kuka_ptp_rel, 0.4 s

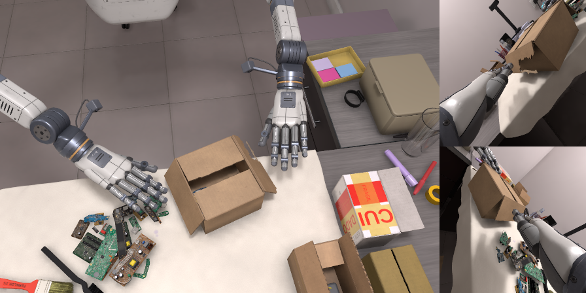R joints 69 45 -102 95 -138 9 -158, 497 -52 796, 31 20 -93, 49 81 34, 29, tips 56 103 74, 26 141 100, 5 154 102, -17 144 97, -40 121 88. L joints -24 40 12 111 51 -31 -20, 422 312 788, 41 2 -91, -88 30 -38, 29, tips 56 -104 74, 26 -142 100, 4 -153 102, -18 -144 98, -40 -121 87. Torso joints 536. Camera 865 98 1584, -50 7 -86, 14 99 0

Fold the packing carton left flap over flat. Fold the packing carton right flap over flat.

R: PTP_REL {A1 -2.04, A2 -0.45, A3 1.26, A4 -1.41, A5 -1.50, A6 -0.73, A7 -0.40}
L: GRIP(28.8)
L: SET_index({index_x -0.7, index_y 0.6, index_z 0.4})
